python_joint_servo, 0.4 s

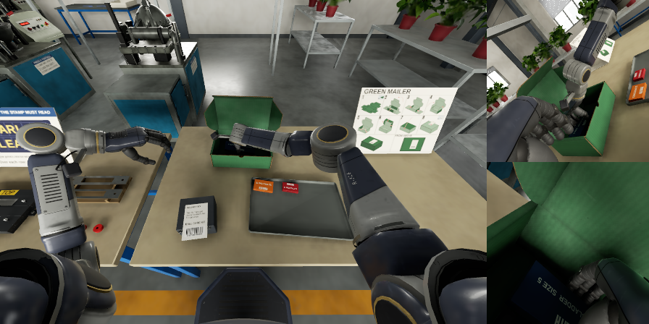R joints -4 82 -111 44 57 -49 74, 684 22 803, 9 0 -100, 100 -5 9, 54, tips 14 13 124, 21 81 125, 4 82 125, -13 82 122, -27 79 109. L joints 64 47 -36 95 93 -97 -47, 460 272 992, 21 -37 -91, -45 78 -42, 49, tips 15 -15 125, 21 -79 125, 4 -79 125, -13 -79 121, -27 -82 109. Torso joints 522. Base. Head 0 50. Camera 108 1 1379, 64 0 -77, 0 -100 0
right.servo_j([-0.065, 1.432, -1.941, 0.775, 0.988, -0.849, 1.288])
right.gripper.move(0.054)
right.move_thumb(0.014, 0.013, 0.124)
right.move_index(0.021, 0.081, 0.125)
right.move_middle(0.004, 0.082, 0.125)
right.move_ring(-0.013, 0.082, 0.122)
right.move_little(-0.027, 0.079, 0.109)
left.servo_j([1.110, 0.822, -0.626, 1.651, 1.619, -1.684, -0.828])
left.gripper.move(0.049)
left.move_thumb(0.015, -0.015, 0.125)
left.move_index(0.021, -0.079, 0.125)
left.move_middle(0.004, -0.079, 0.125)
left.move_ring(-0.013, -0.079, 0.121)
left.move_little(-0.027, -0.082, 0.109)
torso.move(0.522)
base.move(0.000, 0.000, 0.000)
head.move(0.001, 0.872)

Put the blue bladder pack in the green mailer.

right.servo_j([-0.068, 1.421, -1.946, 0.769, 0.984, -0.845, 1.293])
right.gripper.move(0.062)
right.move_thumb(0.014, 0.008, 0.124)
right.move_index(0.021, 0.085, 0.125)
right.move_middle(0.004, 0.087, 0.126)
right.move_ring(-0.012, 0.086, 0.122)
right.move_little(-0.027, 0.084, 0.109)
left.servo_j([1.109, 0.825, -0.625, 1.650, 1.620, -1.685, -0.827])
left.move_ring(-0.013, -0.080, 0.122)
head.move(0.002, 0.871)
